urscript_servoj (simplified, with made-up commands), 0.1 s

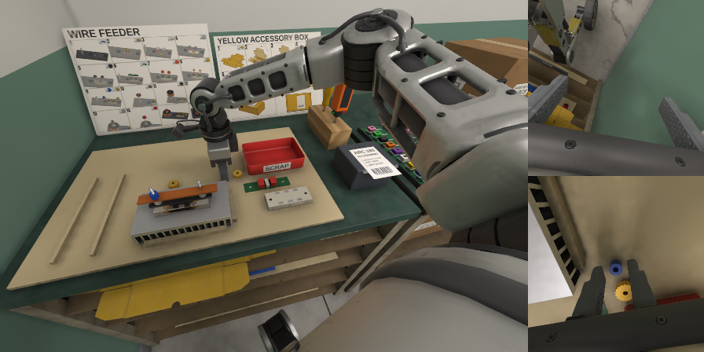R joints 102 28 -116 85 -77 71 -21, 500 -145 35, 0 0 -100, 95 -30 0, 28. L joints 132 -2 47 142 33 79 29, 20 375 246, 0 0 -100, 0 100 0, 110. Torso joints 282. Base. Head -30 45. Camera 110 -41 408, 61 -36 -70, -51 -86 0
right: servoj([1.7809, 0.4958, -2.0307, 1.4842, -1.3444, 1.2356, -0.3617])
right: rq_move(191)
left: servoj([2.2952, -0.0348, 0.8162, 2.4752, 0.5708, 1.3764, 0.5081])
left: rq_move(0)
set_torso([0.282])
set_base([0.000, 0.000, 0.0000])
set_head([-0.5313, 0.7807])

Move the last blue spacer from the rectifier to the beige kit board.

right: servoj([1.8450, 0.5057, -2.0111, 1.4947, -1.2993, 1.2931, -0.3719])
left: servoj([2.2953, -0.0332, 0.8188, 2.4789, 0.5738, 1.3722, 0.5061])
set_torso([0.284])
